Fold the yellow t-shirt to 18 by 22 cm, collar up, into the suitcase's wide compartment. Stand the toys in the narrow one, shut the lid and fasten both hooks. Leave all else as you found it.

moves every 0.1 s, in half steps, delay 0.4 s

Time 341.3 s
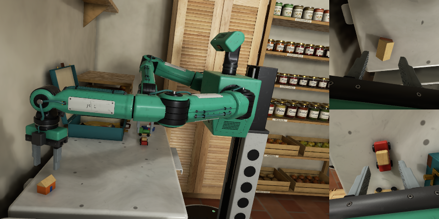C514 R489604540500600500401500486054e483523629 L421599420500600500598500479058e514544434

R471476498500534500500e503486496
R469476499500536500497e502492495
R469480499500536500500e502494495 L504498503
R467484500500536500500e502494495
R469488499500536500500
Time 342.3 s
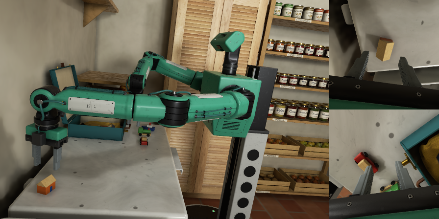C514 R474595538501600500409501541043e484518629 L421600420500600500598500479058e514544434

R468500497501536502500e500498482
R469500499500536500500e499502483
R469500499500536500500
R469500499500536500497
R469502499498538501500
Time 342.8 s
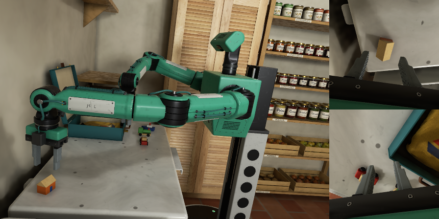C514 R464595537500600500430500571036e484518627 L421599420500600500598500479058e514544434

R469502499498536501500
R471504498500534500500
R473504499500532500500e499506478
R478504499500528500500
R482502500501524502497
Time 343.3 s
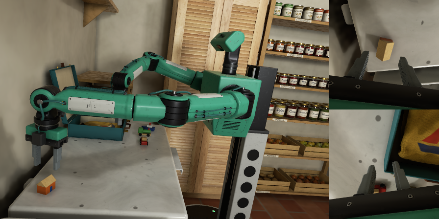C514 R455595536500600500459501591033e484518623 L421600420500600500598500479058e514544434

R487502501501516502500
R492500502498510501500
hold
hold
hold
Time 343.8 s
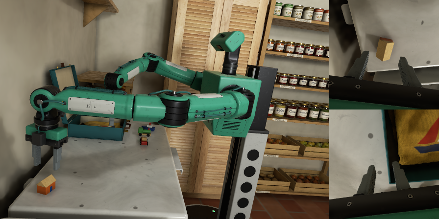C514 R447597535500600500489500599030e483519619 L421600420500600500598500479058e514544434

hold
hold
R503518501
R503540501
R501554502503500501500
R503558501e495532485
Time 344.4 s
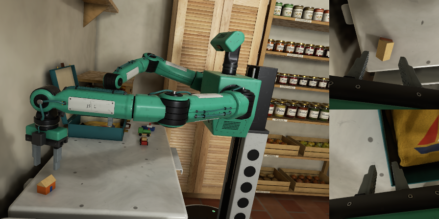C514 R446597535500600499491501600030e483520619 L421600420500600500598500479058e514544434

R504554500e495530485
R503544501e496528486
R501524502
hold
hold
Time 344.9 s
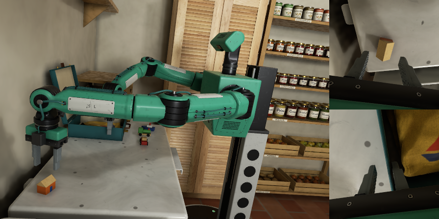C514 R446611535500600501491499600030e482527617 L421600420500600500598500479058e514544434

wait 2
R501502502
R501506502
R504506503
R504504503
R502504504
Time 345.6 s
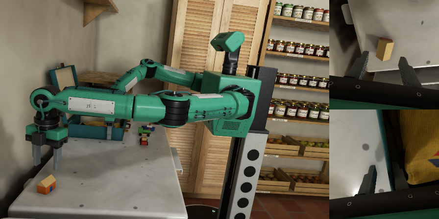C514 R446614535500600500491500600030e482529616 L421599420500600500598500479058e514544434

R501504502
R501504502
R503504501
R504504503
R501498502
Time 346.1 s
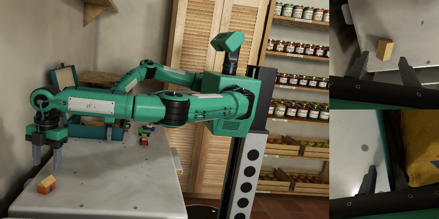C514 R446616535500600500491500600030e481530616 L421600420500600500598500479058e514544434

R502498504
hold
R504498503
hold
hold
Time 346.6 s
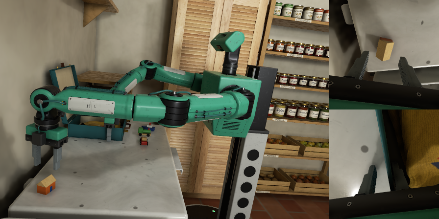C514 R446617535500600500491500600030e481531616 L421600420500600500598500479058e514544434

R499498503500502500500
R495498503
R489496501
R484496499
R479496499
R476496500497500499500
R474498501
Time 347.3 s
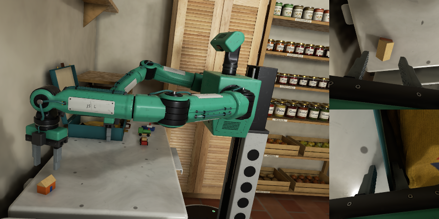C514 R445617535500600501492499600030e481531616 L421600420500600500598500479058e514544434

R474498501
R475498498
R475498498
R473498499
R474498501
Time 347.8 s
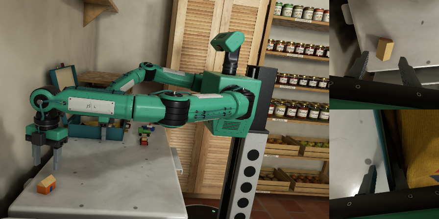C514 R439617535501600500492500600030e481534614 L421600420500600500598500479058e514544434

R474498501e502514471
R474498501
R474498501
R475498503
R473498504
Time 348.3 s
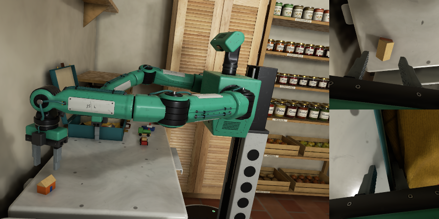C514 R431617534501600500492500600030e481537610 L421600420500600500598500479058e514544434

R473498504
R475498503
R478498504501500502507
R482498508
R489498514500500500503
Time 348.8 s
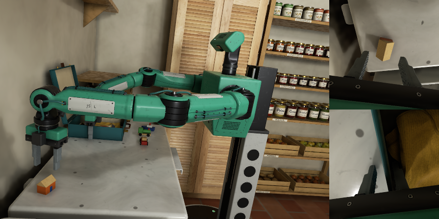C514 R423617534501600500492501600030e482540604 L421600420500600500598500479058e514544434

R495498513
R499498512
R502498508
hold
hold
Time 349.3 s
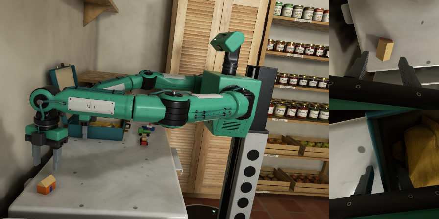C514 R417617535500600500492500600040e483544599 L421600420500600500598500479058e514544434

hold
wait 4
R506496495
R507492486501500502500
R506478489
R506462493
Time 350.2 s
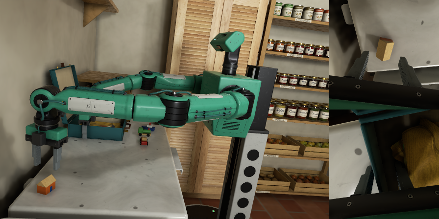C514 R416617536500600500492500600040e483544600 L421600420500600500598500479058e514544434

R508456498e505474491
R510452502e502472495
R511452504
R514456502
R517458503
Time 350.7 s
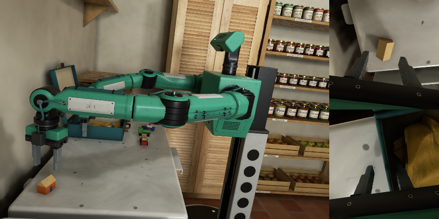C514 R417612533500600500492500600040e484542598 L421600420500600500598500479058e514544434

R518460505
R514468507
R511476506
R509488505
hold
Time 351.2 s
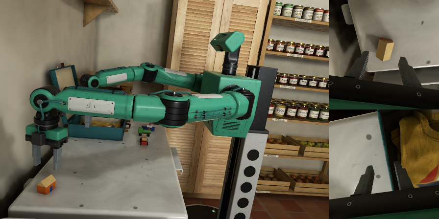C514 R420600533500600500492500600040e483533601 L421600420500600500598500479058e514544434

hold
hold
R503504501499500503500
R504512498498500505497
R503522496498500505500
R500528496499500507500
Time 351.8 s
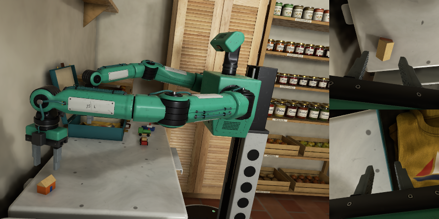C514 R422596534500600500492500600040e483530604 L421600420500600500598500479058e514544434

R501532497499500507500e498514492
R502534499499500507500e499512494
R503534501
R501534502500500504500
R501534502500500504500
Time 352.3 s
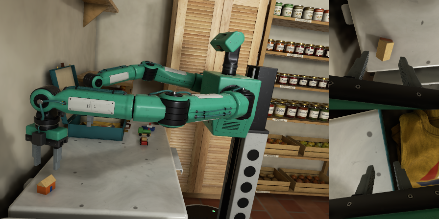C514 R421601533496600499492500600037e483531605 L421600420500600500598500479058e514544434

R500530500500500504500
R493528503498500505500
R486524502499500507500
R477514502501500506500
R471504498
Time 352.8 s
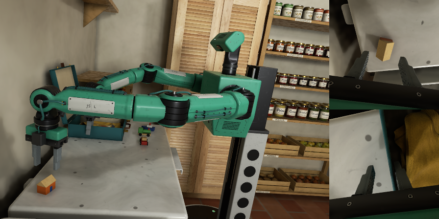C514 R421611532491600499492500600037e482535605 L421600420500600500598500479058e514544434

R467498500
R470498503498500501512
R476498515
R484496523500500500508
R492496526
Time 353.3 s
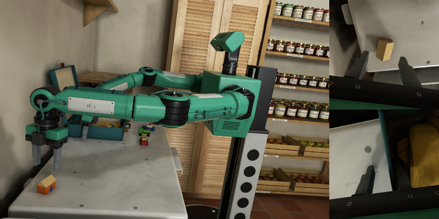C514 R415616532486599499492500600037e483540602 L421600420500600500598500479058e514544434

R499498522
R502498514
R503498507e501498497
Re504500489
hold
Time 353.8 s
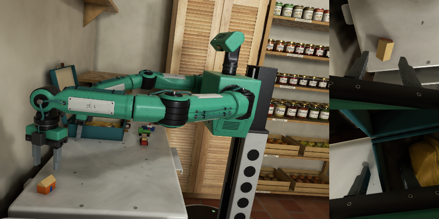C514 R409616535487599499492500600055e483543600 L421600420500600500598500479058e514544434

hold
hold
R504496494
R505492487499500503500
R507478486
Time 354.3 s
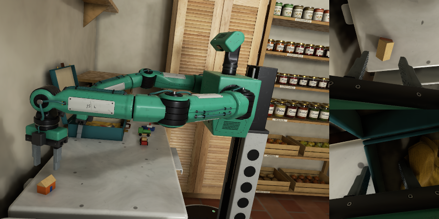C514 R409616537487599499492500600055e483542601 L421600420500600500598500479058e514544434

R507460492500500500500
R510452498
R511452499499500498500
R514452502500500496500
R517456503
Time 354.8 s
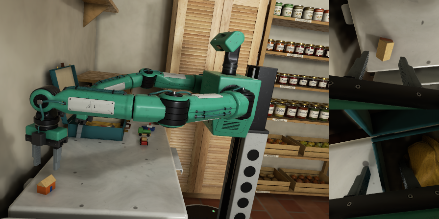C514 R409613534486599498492500600055e483540600 L421600420500600500598500479058e514544434

R520456506500500496500e504474503
R526458508500500496500
R523466507501500497500
R516478506501500497500
R509488505
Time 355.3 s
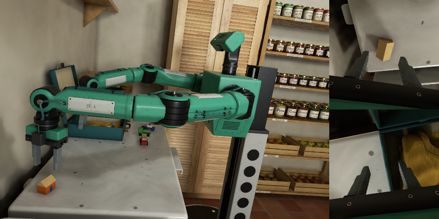C514 R412602533488599499492500600055e483534602 L421600420500600500598500479058e514544434

hold
R504498503
hold
R504498505
R516496510499500498500 L504498503
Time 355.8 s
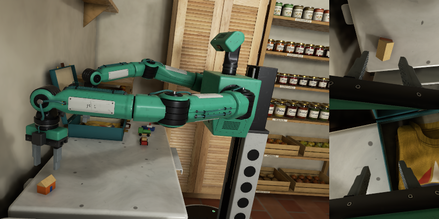C514 R416594534491600499492500600055e483528605 L421600420500600500598500479058e514544434

R528492518499500498497 L503502501
R548490528499500498500 L503504501
R567488539500500496500e499470564 L503508501
R579490547499500494500e503468572 L504510500
R585490549500502491500e506472570 L504512498500502500500
R586494548500502491500e509474566 L504514498
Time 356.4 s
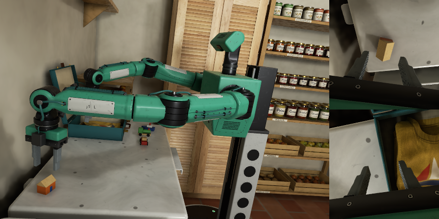C514 R419594536492600499492500600054e483526609 L421600420500600500598500479058e514544434

R586496548501500493500 L503514501
R587498550499500494497 L502514499498500501500
R587500550500502496500 L503514501
R590504551e518480558 L503516501
R591510548501502497500 L502516499
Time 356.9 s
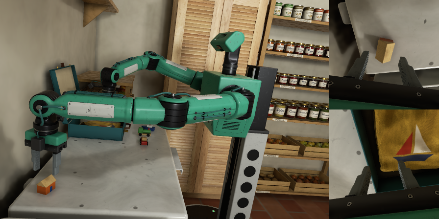C514 R440592548497600499493501600052e484516630 L421604419500600500598500478058e514546434

R587512545 L502518499
R579518540500502500500 L503520501
R568532532500502500497e508502527 L504522503
R557542522e500512513 L504524503
R540540514e495514504 L503520501
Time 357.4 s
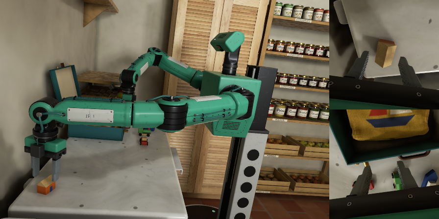C514 R466594562500600500495500600049e490510651 L421609419500600500598500478058e513549435

R524532509 L501512502
R512516503 L502504504
hold
hold
hold
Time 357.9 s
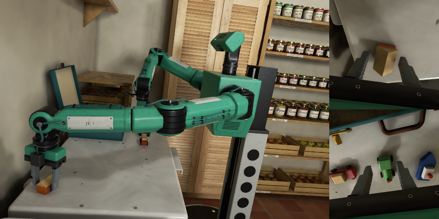C514 R481602569500600500496500600046e491511655 L421616418500600500598500478058e513552435

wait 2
R499500503 L505498502
hold
L503496501
R503498501
hold
R504502500
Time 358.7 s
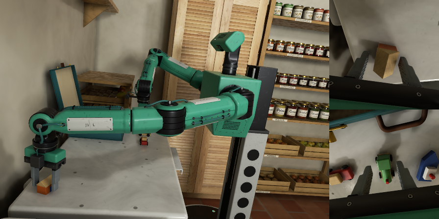C514 R482605569500600500495500600046e491512655 L421617418500600500598500478058e513552435

R507512501
R507522501
R507526501
R505524502
R503522501
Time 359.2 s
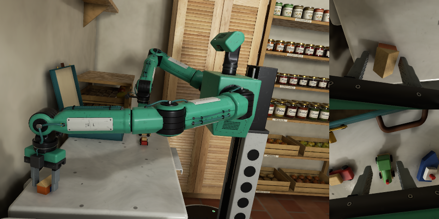C514 R482605569500600500495500600046e490512654 L421617418500600500598500478058e513552436

R503516501
R501508502
hold
hold
hold
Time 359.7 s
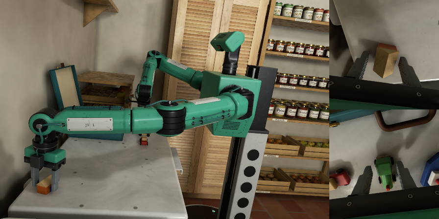C514 R483612569500600500495500600046e489516653 L421617418500600500598500478058e513552436

R504498503500500500497 L504498503500500500497
hold
R501498502500500500497 L504496503500500500497
R501498502 L504496503
R503498501500500500497 L504496503500500500497
hold
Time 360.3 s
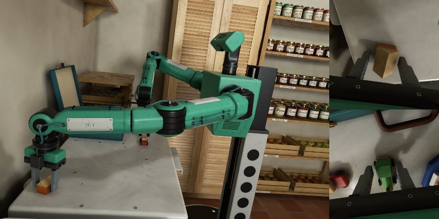C514 R483613569500600500495500600043e489517653 L421617418500600500598500478055e513552436

R501498502500500500497 L504496503500500500497
hold
R502500504500500500497 L504498503500500500497
hold
R503498501500500500497 L504496503500500500497
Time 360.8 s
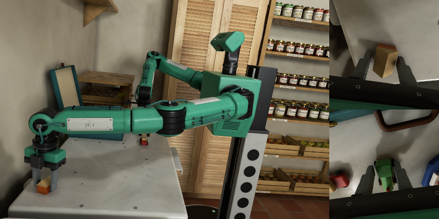C514 R483613569500600500495500600034e488517653 L421617418500600500598500478046e513552436

hold
R503498501500500500497 L502496504499500503497
hold
R501498502500500500497 L503498501500500500497
hold
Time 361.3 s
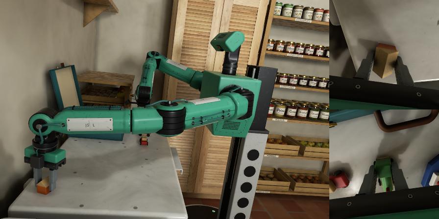C514 R483613569501600500495500600028e488517653 L421617418500600500598500478040e513552436

L504498503500500500497
hold
hold
R504490503498498501500 L504488503
R502478504498496501500e506486504 L504478503500498500500
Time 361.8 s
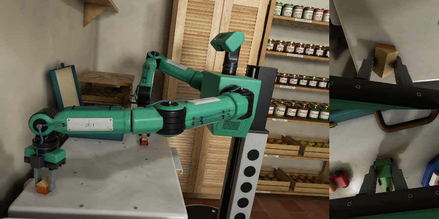C514 R483613569501600500495500600027e488517653 L421617418500600500598500478037e513552436

R500460504501494502500 L504460505500496500500
R500444504501490502500 L507448506500496500500
R496440506500486500500 L508442507498494501500
R491444509500482500500 L509442509499490498500
R480452514500476500500e508494507 L510446517500482500500e501474497
R472460520500468500500e510496522 L515454526500476500500e510476489
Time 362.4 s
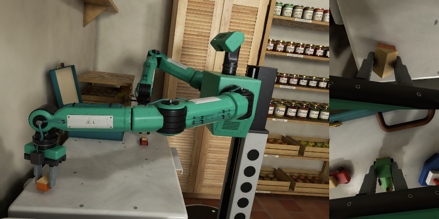C514 R483606569500600500492500600027e491512655 L421611419500600500598500480037e514549434

R461464525498464501500e509502524 L520458533500474500500
R452468529500464500500e507508523 L521462541500476500500
R445476533500464500500e505512520 L523466544500476500500
R442482532500464500500 L524472546500474500500
R442488532500464500500 L525476544502474499500
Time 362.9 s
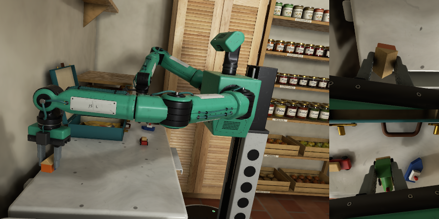C514 R477593572499600500468500595027e494509661 L424597423500600500600500496037e518542430

R443492529500464500500 L525480544502474499500
R443498529501464502500 L522482543500474500500
R443500529501464502500 L521484541500474500500
R441500530500464500500e492516497 L522486543500472500500
R440500528500464500500e493512494 L522486543502472499500
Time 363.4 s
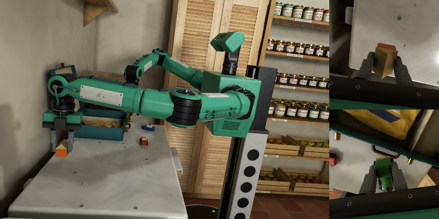C514 R463588580500600499440500580027e495512665 L429590434500600500598500518037e522540426

R438500527501462502500 L524486542502474499500
R438502527501462502500 L524488542500474500500
R436502528501464502500 L523490544500472500500e498494501
R433502527500464500500 L526492550500472500500e499492503
R431502523500464500500e482526471 L529494553500474500500
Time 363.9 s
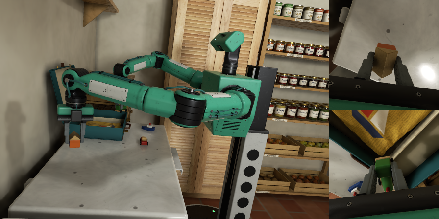C514 R444588588500600500415500552027e493518666 L435586446500600500589500545037e526539423

R431506521501464502500e479522465 L532496554502472499500
R423510519499468503500e474524455 L535494561502468499500
R418524518500470500500e473536442 L543500568500466500500
R424534516501474502500 L540498567500468500500
R440540513501478502500 L534500559502470499500
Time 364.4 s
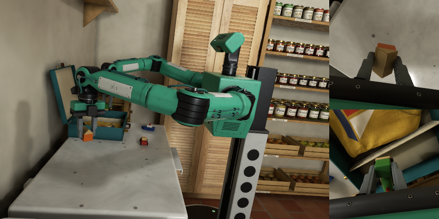C514 R424589594500600500402500519027e489523660 L441584459500600499575501567037e527537422

R463542506501484502500 L526498545502478499500
R483540501499492503500 L516498530500486500500
R494532501 L510496517500492500500
R500522500 L508496512
R503510501
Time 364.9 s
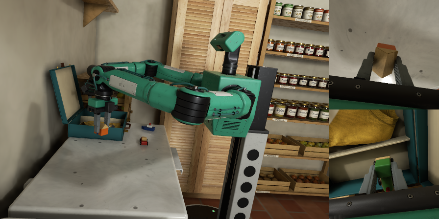C514 R405596598501600500400501495027e484532649 L450585475500600500553500585037e527537422

hold
R503498501
L501498502
hold
hold
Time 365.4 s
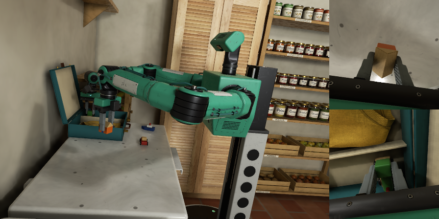C514 R403604598500600499400500492027e483537647 L452584480500600500547500588037e526537423

hold
L500500500
hold
L503498501
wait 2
R504504500
R504512498
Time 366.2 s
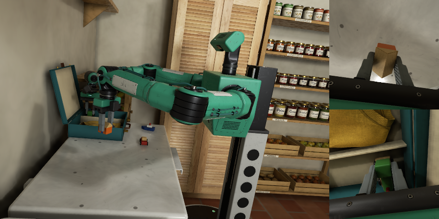C514 R402604598500600499400499492027e483537647 L452585480500600500547500588037e526537423

R502518499502500499500
R502520499
R503518496
R504512498e495506485
R503506501
hold
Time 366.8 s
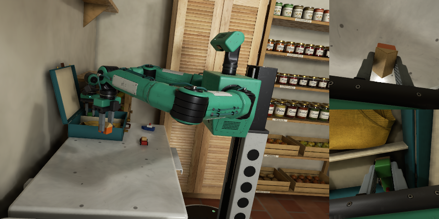C514 R403608598500600500400500492027e482539645 L452585480500600500547500588037e526537423

hold
hold
R503500501
R503502501
R503504501
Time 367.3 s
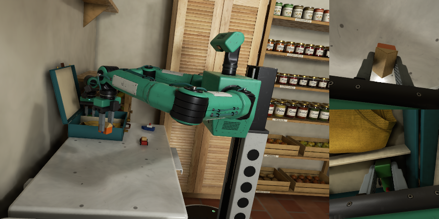C514 R403611597500600500400500492027e482539645 L452585480500600500547500588037e526537423

R503504501
R503498501
hold
hold
hold
hold
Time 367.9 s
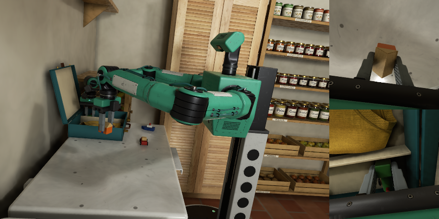C514 R403611597500600500400500492027e482540645 L452585480500600500547500588037e526537423

hold
R503498501500500500510
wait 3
R504490503
R504480503
R504464503
R505452502500502500500
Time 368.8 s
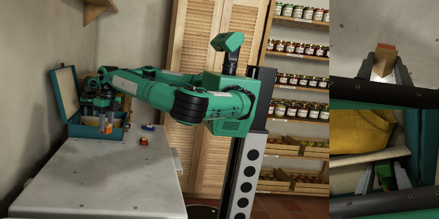C514 R403611597500600500400500492037e482540644 L452585480500600500547500588037e526537423

R521440501500510500500
R538434500500520500500e513458527
R554444501500528500500e515460537
R564464501500532500500e519470544
R566480500500534500500e520476543
